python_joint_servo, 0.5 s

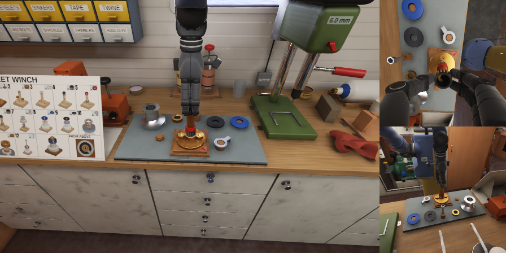R joints 133 14 -110 110 -67 37 1, 620 76 190, -2 0 -100, -99 -10 2, 31, tips 0 -28 176, 15 24 178, -15 26 178. Torso joints 549. Camera 140 10 498, 77 11 -63, 14 -99 0
arm.servo_j([2.322, 0.236, -1.916, 1.923, -1.164, 0.648, 0.015])
arm.gripper.move(0.031)
arm.move_thumb(0.000, -0.028, 0.176)
arm.move_index(0.015, 0.024, 0.178)
arm.move_middle(-0.015, 0.026, 0.178)
torso.move(0.549)

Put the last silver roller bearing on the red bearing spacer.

arm.servo_j([2.279, 0.235, -1.925, 1.944, -1.148, 0.594, 0.035])
arm.gripper.move(0.016)
arm.move_thumb(0.000, -0.015, 0.172)
arm.move_index(0.015, 0.016, 0.174)
arm.move_middle(-0.015, 0.015, 0.174)
